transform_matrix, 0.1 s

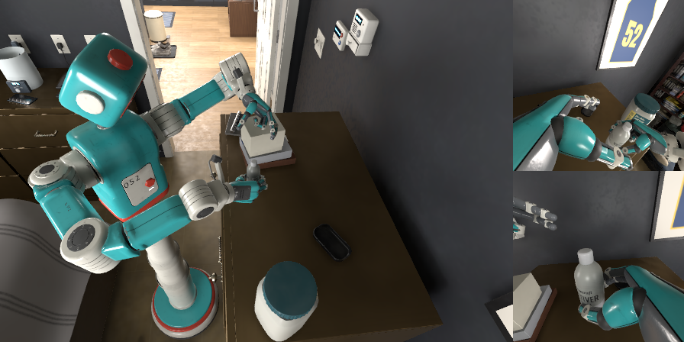R 351 147 196, -39 78 -49, 89 45 0, 24, tips 10 15 82, 16 48 83, 4 49 83, -7 29 37, -14 28 33. L 317 195 289, 42 -79 -46, -82 -54 18, 63, tips 10 8 81, 16 -69 82, 4 -70 83, -7 -26 44, -15 -25 40. Camera 601 -183 691, -39 53 -75, 78 63 5
right matrix: -0.223 0.892 -0.394 0.351 0.440 0.453 0.776 0.147 0.870 0.000 -0.493 0.196; gripper: 0.024; thumb: 0.010 0.015 0.082; index: 0.016 0.048 0.083; middle: 0.004 0.049 0.083; ring: -0.007 0.029 0.037; little: -0.014 0.028 0.033
left matrix: 0.386 -0.824 0.415 0.317 -0.305 -0.539 -0.785 0.195 0.871 0.176 -0.459 0.289; gripper: 0.063; thumb: 0.010 0.008 0.081; index: 0.016 -0.069 0.082; middle: 0.004 -0.070 0.083; ring: -0.007 -0.026 0.044; little: -0.015 -0.025 0.040

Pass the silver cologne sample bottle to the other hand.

right matrix: -0.223 0.892 -0.394 0.352 0.440 0.453 0.775 0.147 0.870 0.000 -0.494 0.195; gripper: 0.009; thumb: 0.011 0.031 0.077; index: 0.015 0.040 0.081; middle: 0.004 0.042 0.081; ring: -0.007 0.029 0.036
left matrix: 0.337 -0.861 0.380 0.325 -0.454 -0.502 -0.736 0.194 0.824 0.076 -0.561 0.274; ring: -0.007 -0.026 0.045; little: -0.014 -0.025 0.040
